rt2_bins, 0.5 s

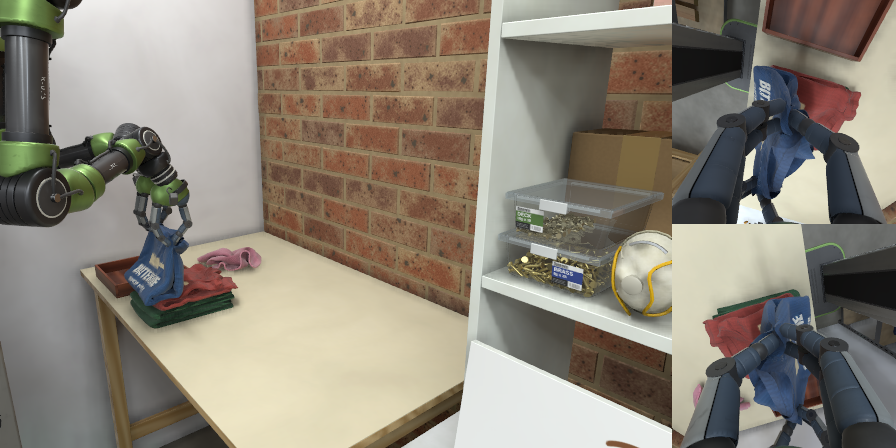R 317 -78 218, -13 0 -99, -98 18 13, 0, tips 0 -13 144, 12 4 147, -12 5 147. L 332 72 218, -12 0 -99, 98 16 -12, 1, tips 0 11 145, 12 -7 148, -12 -7 145. Base. Camera -118 -1254 587, 61 74 -27, 77 -64 0

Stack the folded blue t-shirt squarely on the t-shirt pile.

0 152 128 105 127 130 128 255 128 128 128 128 128 128 128 128 128 149 128 106 129 132 128 254 128 128 128 128 128 128 128 128 128 128 128 128
